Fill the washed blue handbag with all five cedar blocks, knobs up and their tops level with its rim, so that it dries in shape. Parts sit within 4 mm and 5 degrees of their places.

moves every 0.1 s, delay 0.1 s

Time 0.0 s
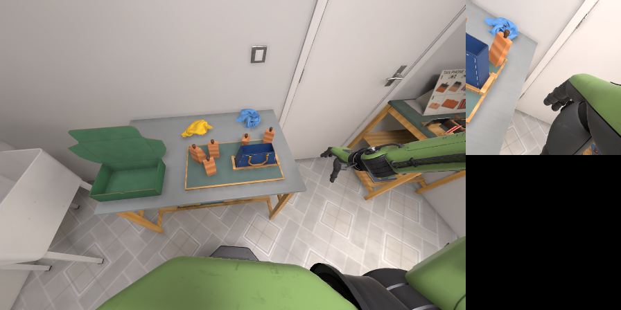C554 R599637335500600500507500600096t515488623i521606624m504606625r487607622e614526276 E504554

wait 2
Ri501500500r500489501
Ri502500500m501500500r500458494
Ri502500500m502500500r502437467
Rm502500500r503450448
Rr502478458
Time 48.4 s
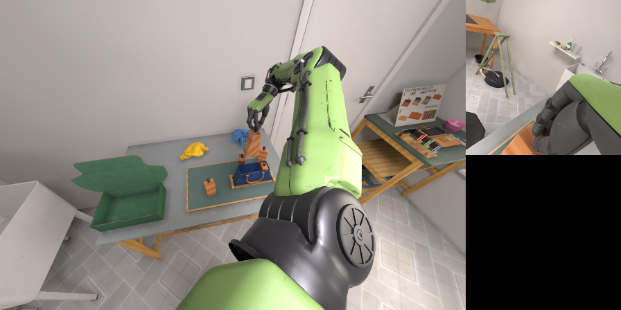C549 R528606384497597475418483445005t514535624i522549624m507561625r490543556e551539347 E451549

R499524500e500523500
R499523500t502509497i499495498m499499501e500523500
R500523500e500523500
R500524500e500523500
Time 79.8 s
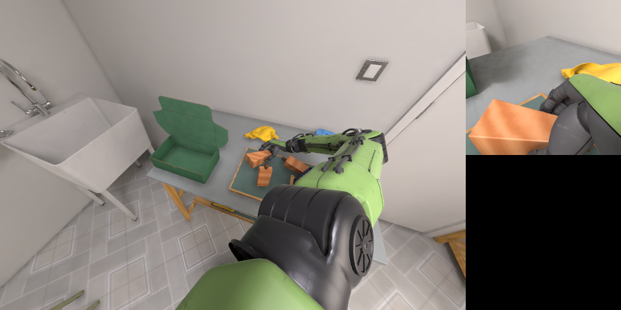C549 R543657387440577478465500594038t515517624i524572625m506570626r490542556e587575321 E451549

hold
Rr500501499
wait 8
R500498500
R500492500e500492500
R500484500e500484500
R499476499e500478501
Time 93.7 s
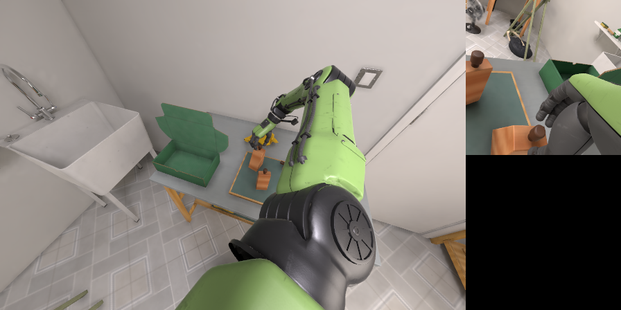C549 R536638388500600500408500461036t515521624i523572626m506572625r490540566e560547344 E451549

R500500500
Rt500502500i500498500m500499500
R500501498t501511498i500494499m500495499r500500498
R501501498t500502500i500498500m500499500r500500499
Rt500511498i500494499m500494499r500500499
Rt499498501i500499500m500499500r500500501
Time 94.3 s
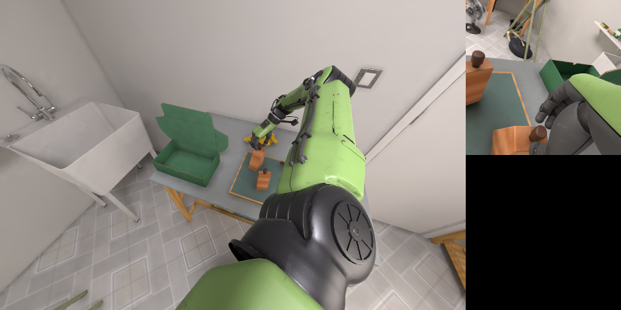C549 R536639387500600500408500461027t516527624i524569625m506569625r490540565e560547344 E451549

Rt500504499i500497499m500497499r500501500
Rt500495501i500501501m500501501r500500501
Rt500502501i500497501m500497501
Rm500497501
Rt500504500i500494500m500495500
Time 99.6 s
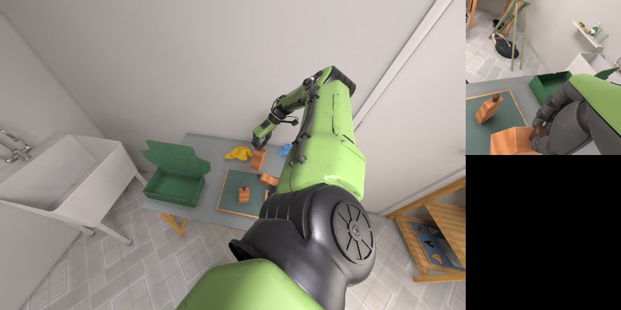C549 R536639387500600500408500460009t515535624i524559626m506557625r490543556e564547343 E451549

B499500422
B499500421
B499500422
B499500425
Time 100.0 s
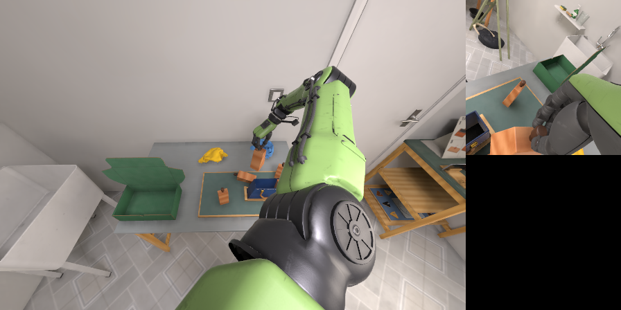C549 R537639387500600500408500460009t515535624i524559626m506557625r490543556e564547342 E451549

B499500432
B499500440
B499500450
R498499500 B499500461
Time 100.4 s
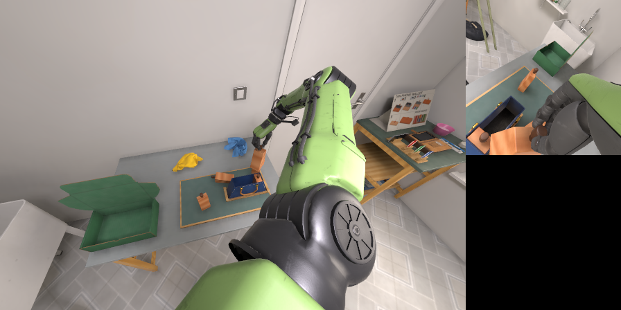C549 R536639387500600500408500460009t515535624i524559626m506557625r490543556e562547343 E451549

B499500473
R498499500 B499500486
R497499500
hold
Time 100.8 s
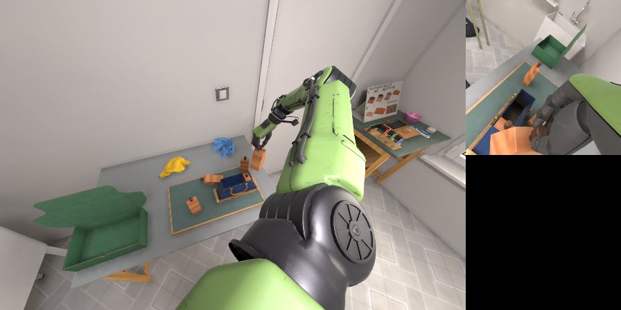C549 R536639387500600500408500460009t515535624i524559626m506557625r490543556e560547344 E451549

hold
hold
hold
R483502493497505500500
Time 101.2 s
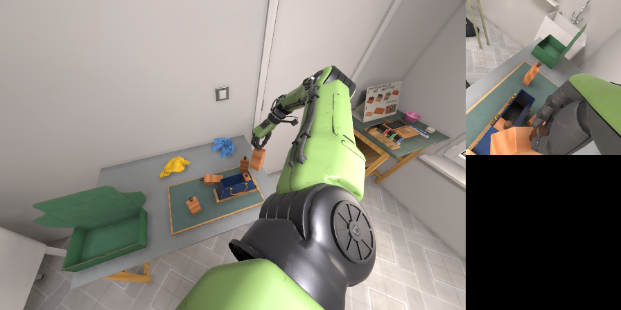C549 R536639387500600500408500460009t515535624i524559626m506557625r490543556e560547344 E451549

R465505486494511500500
R458505483494515500500
R461504483494515500500
R466504484495516499500
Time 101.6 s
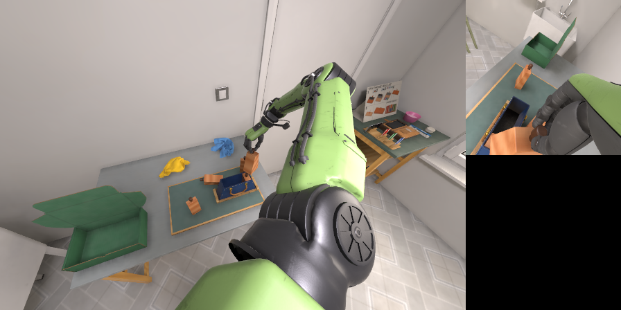C549 R521641381500600492403498478009t516535624i524559626m506557625r490543556e560544344 E451549

R470504486495516499500
R472503488496516499500t501516495
R473502489496516499500
R475502489496516498500
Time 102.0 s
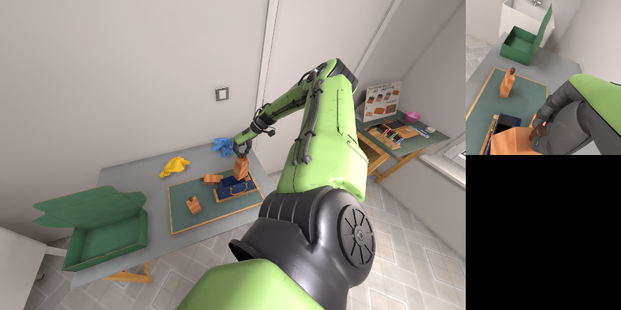C549 R510642376499599486400499498009t515535624i524559626m506557625r490543556e559542344 E451549

R478502489497515498500
R483501491498512498500
R489500494498508499500
R495500497
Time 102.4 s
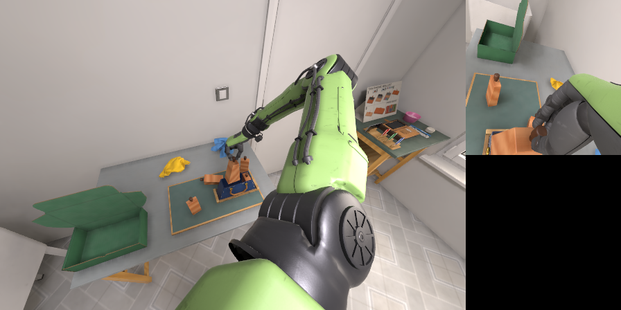C549 R502643372499598482402503517009t515535624i524559626m506557625r490543556e558541345 E451549

R498500499500501500500
hold
hold
R500499499
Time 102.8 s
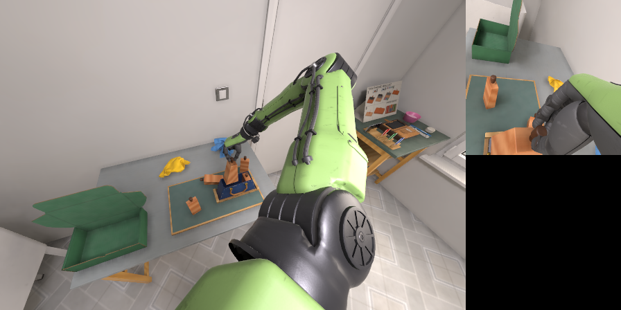C549 R501643372499598481402503519009t515535624i524559626m506557625r490543556e558541344 E451549

hold
R500502499
R500508500e500509500
R500516500e500516500
R500519500e500520500
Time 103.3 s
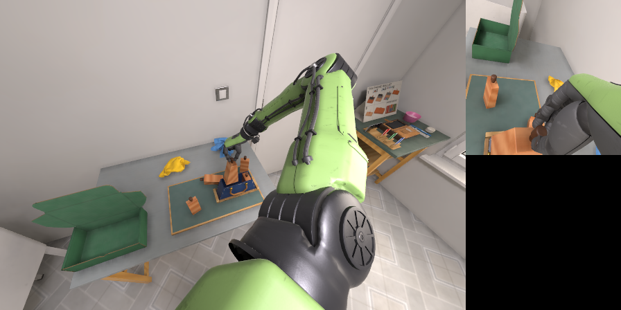C549 R501644371499598482402503519009t515535624i524559626m506557625r490543556e558542345 E451549

R499516500e500517500
R499508500e500509500
hold
hold
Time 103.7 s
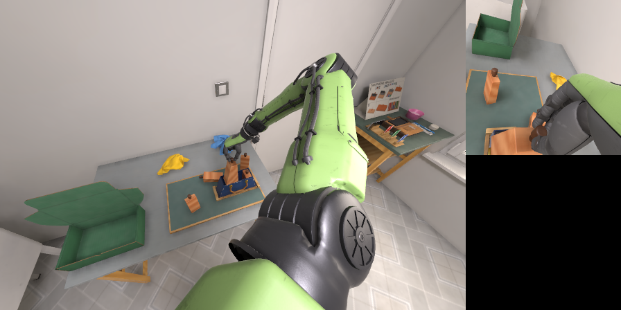C549 R501643371499598481402503519009t515535624i524559626m506557625r490543556e558541344 E451549

hold
hold
R499500501501501500500
R498500503502502501500
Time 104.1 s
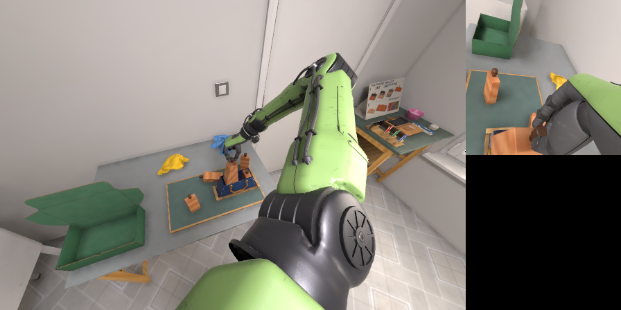C549 R501644372499598482402503520009t515535624i524559626m506557625r490543556e558541344 E451549

R498499503503501501500
R498499502504500501500
R499500499504500501500
R499502497
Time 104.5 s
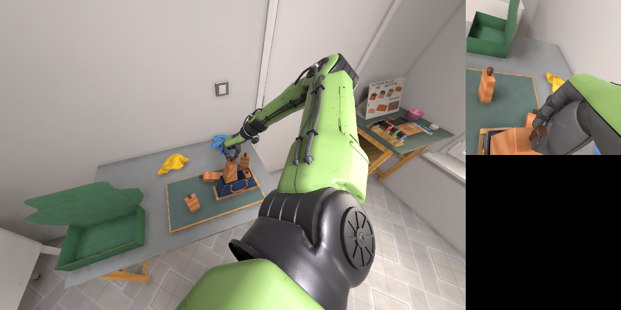C549 R500643373498599486402500521009t515535624i524559626m506557625r490543556e559541344 E451549

R500503497502500501500
R500504496
R501505493499500500500
R502506490
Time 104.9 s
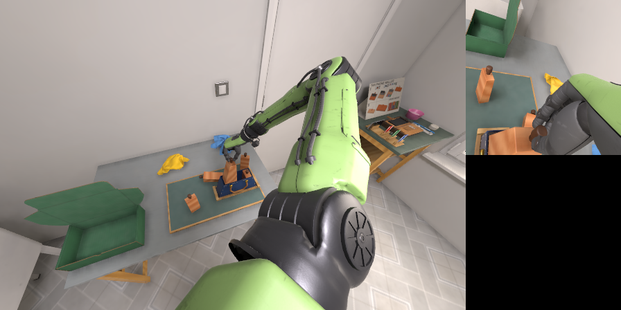C549 R500645371497599488402499521009t515535624i524559626m506557625r490543556e561542343 E451549

R501506491501500500500
R500507492506500501500
R499508492510500502500
R499508492512500503500
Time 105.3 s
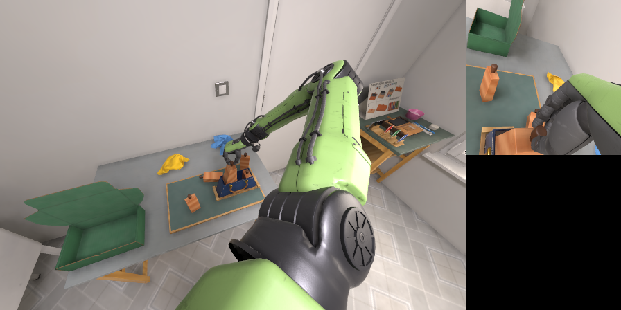C549 R501648368496600493402498521009t515534625i524559626m506557625r490543556e565546342 E451549

R499505495508500502500
R500502498503500501500
R499500500
hold
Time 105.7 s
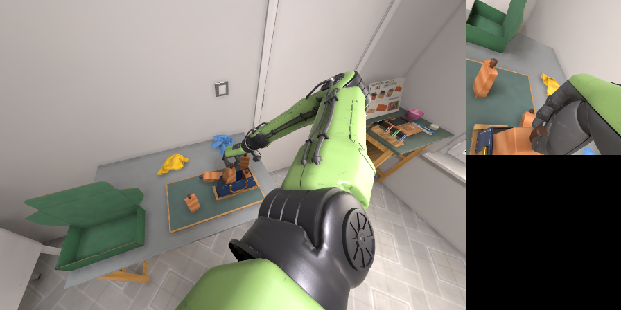C549 R500650367494600502402493520009t515535624i524559626m506557625r490543556e569549340 E451549

hold
R500503500e501505500
R500511500e501512500
R500520500e501520500
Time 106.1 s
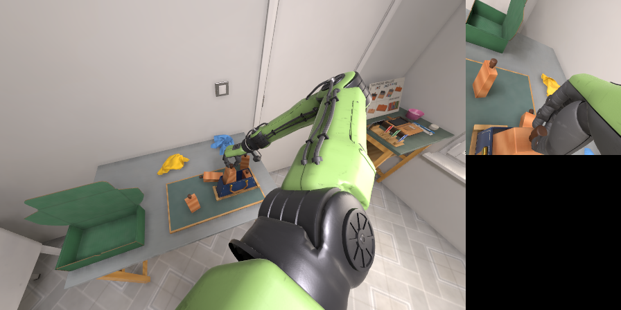C549 R500650367493600502402493520009t515535624i524559626m506557625r490543556e569549340 E451549

R499526500e501524499
R499530500e502526499
R499527500e501524499
R498526501e501524500
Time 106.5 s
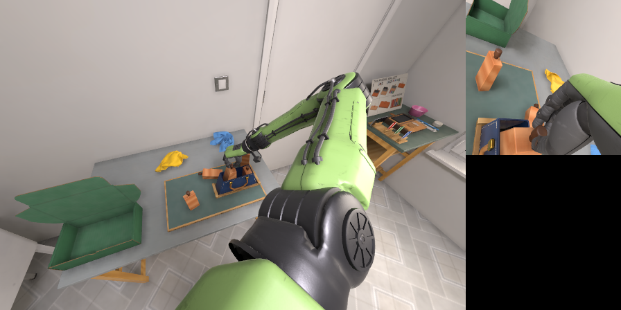C549 R501651366494600503402494521009t515535624i524559626m506557625r490543556e569550340 E451549

R497525501e500523500
R497522501e499522500
R497514501e499516501
hold
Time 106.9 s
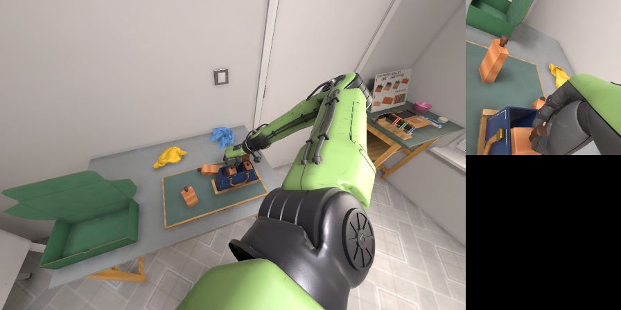C549 R500650366494600502402493521009t515535624i524559626m506557625r490543556e569549340 E451549

hold
hold
hold
hold
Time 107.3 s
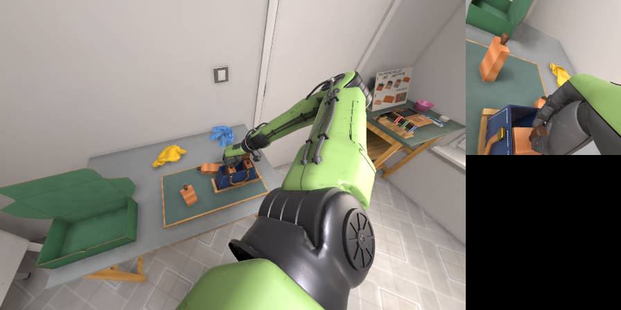C549 R500650367493600502402493520009t515535624i524559626m506557625r490543556e569548340 E451549

R495498498501502501500
R490495496502503501500
R488492494502503501500
R488492494501502501500
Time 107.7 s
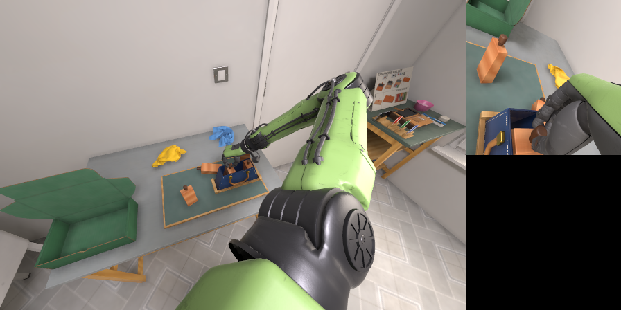C549 R497648366493600505403492523009t515535624i524559626m506557625r490543556e569548340 E451549

R490494496501502501500
R493496497501501501500
hold
R499499499t503515495i498487495
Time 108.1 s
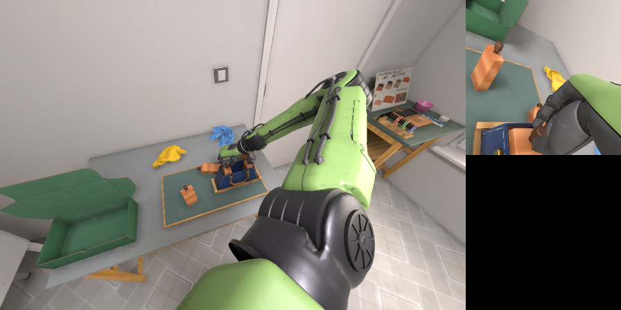C549 R494646364492599506404491525009t515535624i524559626m506557625r490543556e568547340 E451549

hold
hold
hold
hold
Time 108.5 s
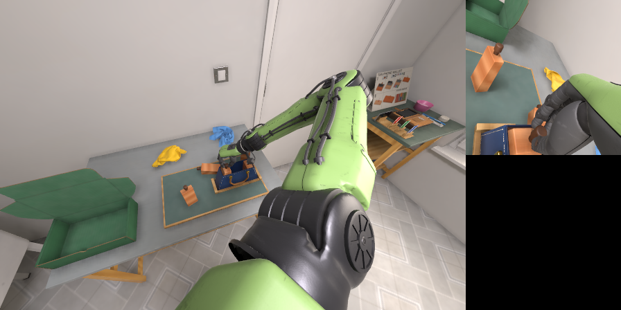C549 R494646364492599506404490525008t515534624i526558626m506557625r490543556e568548340 E451549

R500500500
hold
R500500500
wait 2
R500502500t504516495
R500507500e500507500
R499511500e500512500
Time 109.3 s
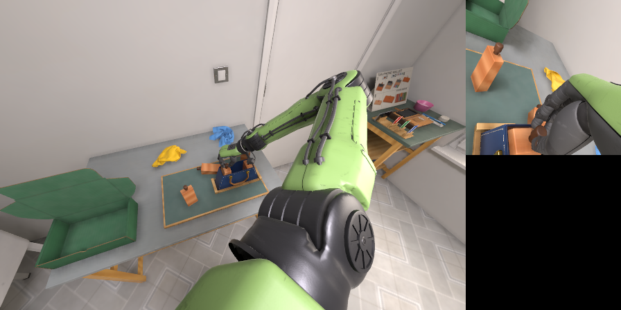C549 R494647364492599506404490525008t515534625i526558626m506557625r490543556e569548340 E451549

R499510500e499511500
hold
hold
R500499499
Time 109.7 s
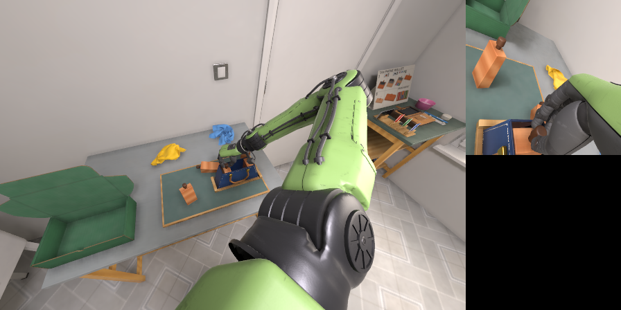C549 R494646364491599506404490525008t515534625i526558626m506557625r490543556e568547340 E451549

hold
hold
R499499500
R498498500500500501500
R498498499500500502500
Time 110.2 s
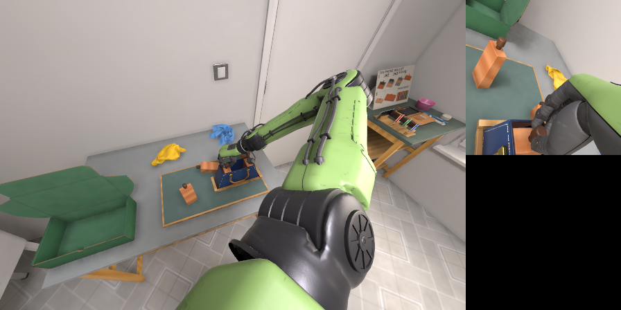C549 R494646364491599506404490525008t515534625i526558626m506557625r490543556e569548340 E451549

R498498499500500502500
R498498499
hold
R498499500
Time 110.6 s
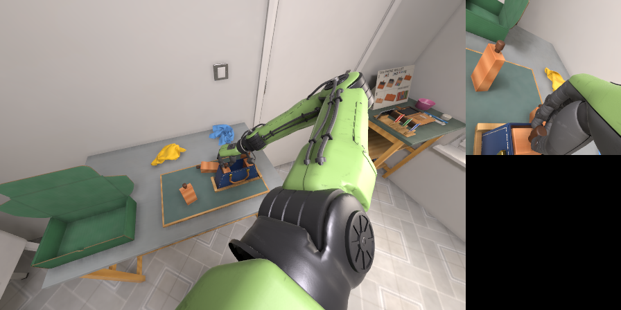C549 R493646364489599506404488525008t515534625i526558626m506557625r490543556e569548339 E451549

R498499500500501501500
hold
R500500499501501500500
hold
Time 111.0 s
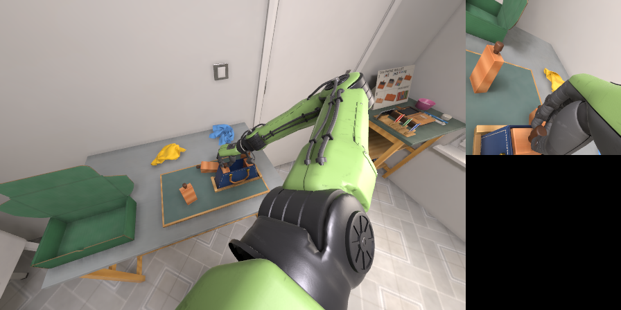C549 R493645364489599506404488526008t515534625i526558626m506557625r490543556e570548339 E451549

hold
hold
R500501500
R500505500e500506500
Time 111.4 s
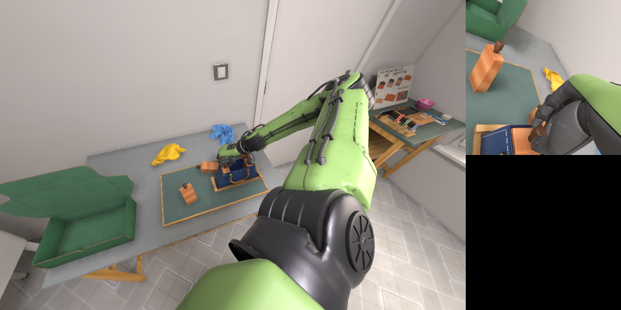C549 R493646364489599506404488526008t515534625i526558626m506557625r490543556e570549339 E451549

R500507500t505516494i496487495e500508500
R499505500e500507500
R499502500
hold
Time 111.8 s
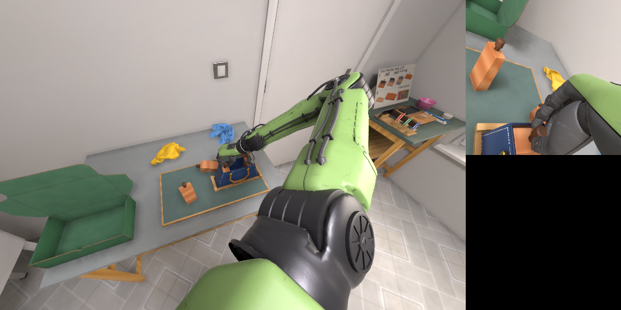C549 R493645364489599507404488526008t515534624i525558626m506556625r490543556e570548340 E451549

hold
Rt503511497i497492497m500497498
Rt501503500i499498500m500499500
Rt500499500i500501500m500501500
R500501500500499500500t500498500i500502500m500503500
R500500500500497500500t500497499i500503499m500504499
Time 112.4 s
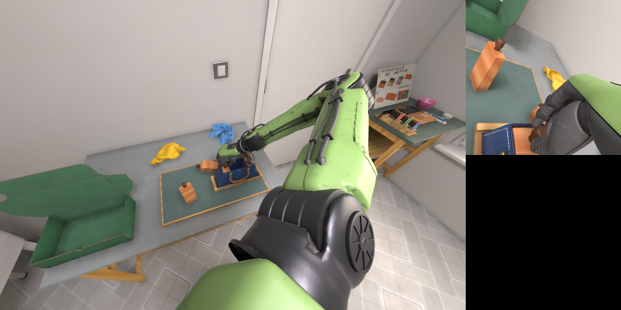C549 R493645364489599506404488526012t515532625i525560626m506558625r490543556e570549339 E451549

R500499500498496500500t500495499i500506499m500506500r500500501
R500495501495491500500t500489500i499514499m500513500r500498505
R499491501492487501500t500491500i499511500m500511501r500497506
R500488502490489503500t500495500i499506500r500498507
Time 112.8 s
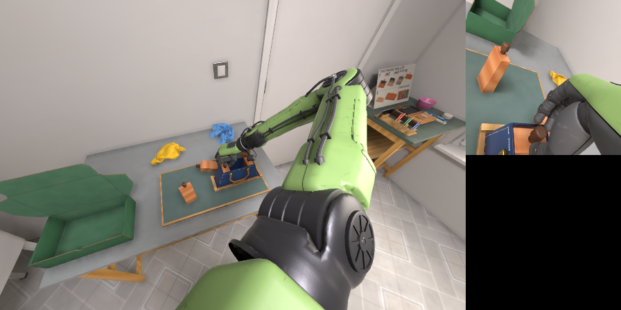C549 R493643364488599499402488514033t515523624i524572625m506570625r490541560e567545341 E451549

R501485503490492504500r500499505
R506479509492489503500
R511475515496484502500r500500502
R516473524499484501500
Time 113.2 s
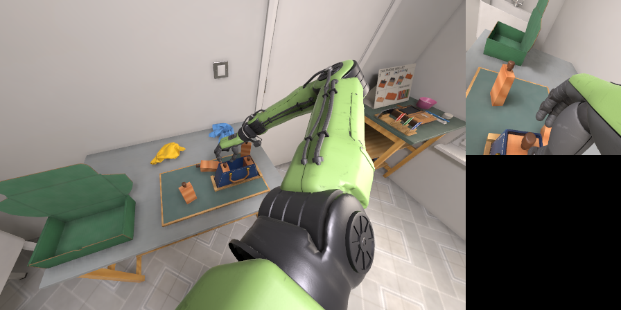C549 R495635367485598486401485499036t515521624i524573625m506572625r490540565e563542342 E451549

R520473531501488500500
R523475534502493500500
R524476534503496499500
R524477534504499498500
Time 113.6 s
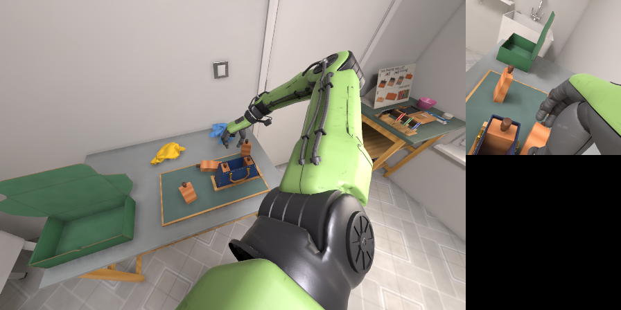C549 R504624381487598486402485486036t515521624i524573625m506572625r490540566e560539343 E451549

R524478535505501497500
R524480535505503496500
R524481535506505495500
R524482536507506493500
